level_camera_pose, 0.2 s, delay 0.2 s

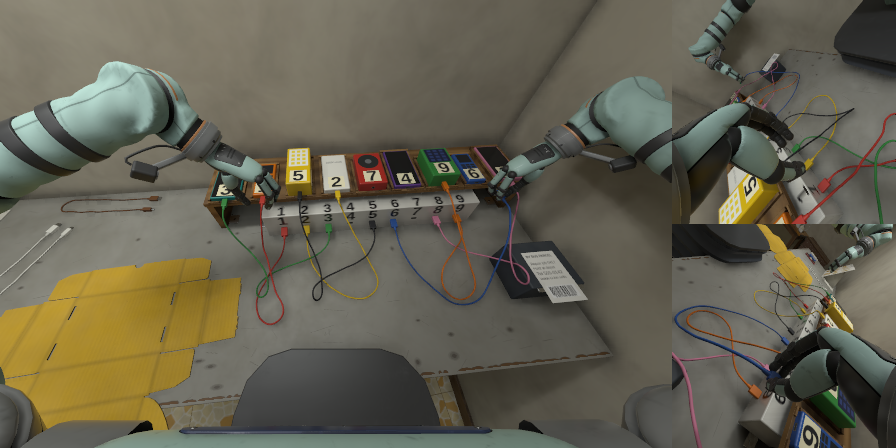R 371 364 350, 0 100 0, -100 0 -9, 8, tips 13 28 104, 21 47 106, 6 49 104. L -149 317 284, 0 100 0, -100 0 4, 28, tips 13 -19 104, 20 -60 105, 6 -60 105. Base. Head 0 48. Camera 535, 0 81 59, 100 0 0
R593591337500600500400500491008t500500500i500500500m500500500 L463579321500600500400500504028t500500500i500500500m500500500 B500500500 E500500

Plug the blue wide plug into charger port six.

R593592338501600500400501491000t503517494i497488495m499493497
